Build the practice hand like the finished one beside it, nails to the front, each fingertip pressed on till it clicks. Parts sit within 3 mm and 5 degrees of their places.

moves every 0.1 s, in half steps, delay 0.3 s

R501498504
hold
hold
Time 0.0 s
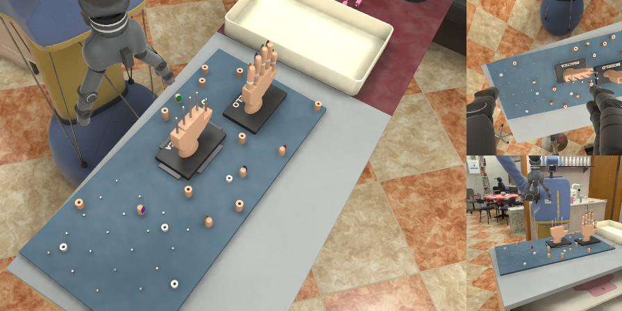C558 R460687396500600501578499562152t500408677i515590678m485590678e350587413

R500496503
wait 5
Rt500501500i500499500m500499500
R501492504t500509500i500491500m500491500
R501488504t500512500i500488500m500488500
R501488504t500511499i500489499m500489499
Rt500508499i500490499m500490499
Rt500506500i500489500m500489500
Rt500506500i500488500m500488500
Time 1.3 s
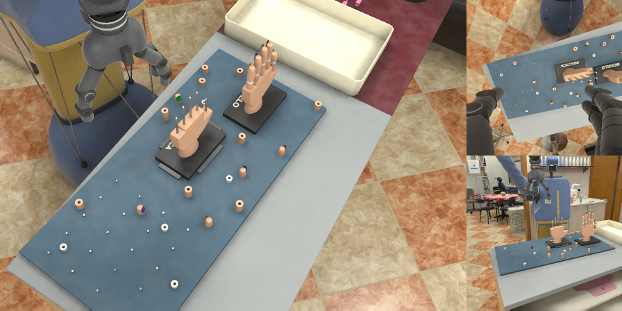C558 R460686396500600501578499562138t500419677i515579679m485579679e350587413

Rt500506500i500488500m500488500
R500498503t500507500i500488500m500488500
R501496504t500508500i500488500m500488500
R499496506t500509500i500488500m500488500
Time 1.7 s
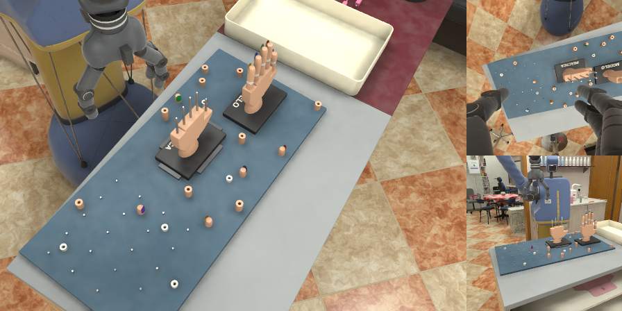C558 R460686396500600501578499562116t500427677i515566678m485566678e350587414

Rt500509500i500488497m500488497
Rt500509500i500488491m500488491
Rt500510500i500487485m500487485
Rt500510500i500488486m500488486
